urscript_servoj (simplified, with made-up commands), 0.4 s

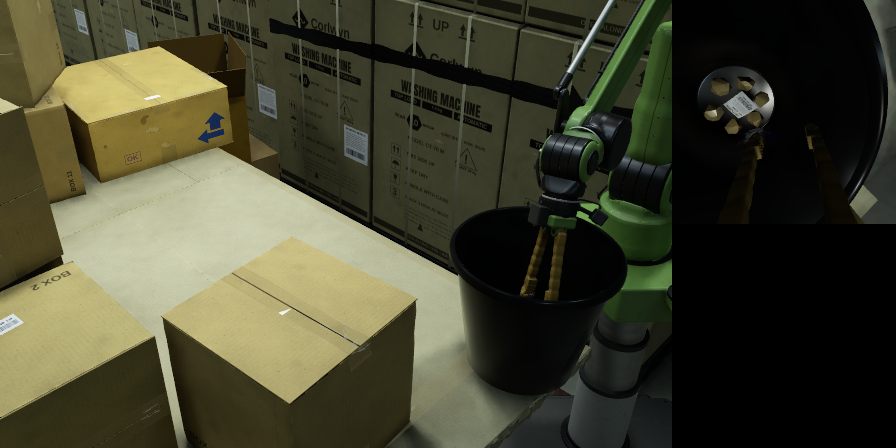R joints -50 -1 124 6 69 -144, 389 446 1125, 14 33 -93, -24 92 29, 64. Torso joints 298. Camera 712 1433 1912, 3 -84 -54, -100 -3 -2
servoj([-0.8748, -0.0250, 2.1625, 0.0992, 1.2046, -2.5125])
rq_move(84)
set_torso([0.298])

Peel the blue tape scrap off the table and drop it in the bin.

servoj([-0.8210, -0.0920, 2.1035, 0.1208, 1.2112, -2.5699])
rq_move(31)
